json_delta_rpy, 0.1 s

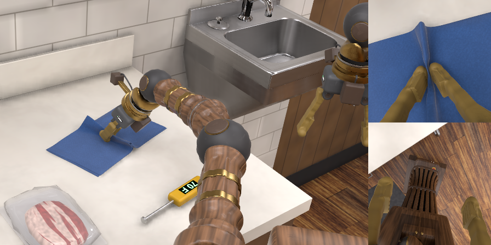R 429 31 1137, 0 0 -100, 0 -100 0, 100. L 668 476 898, 25 50 -83, 90 -44 0, 3. Camera -514 275 1706, 85 2 -53, 10 -99 12

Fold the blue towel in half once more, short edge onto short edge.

{"left": {"position": {"x": -0.1, "y": 0.1, "z": 10.0}, "grip": 0.04}}
